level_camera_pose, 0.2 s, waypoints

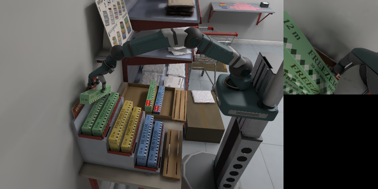R -242 619 823, -5 98 -19, -98 -1 18, 27, tips 15 16 124, 16 73 126, 6 44 63. Base. Camera 1845, 0 62 78, 100 1 0
R440655456495598481402499518027t500500500i500500500m500500500 B500500500

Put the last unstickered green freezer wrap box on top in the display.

R439661452495598479402499518012t500513498i501486497
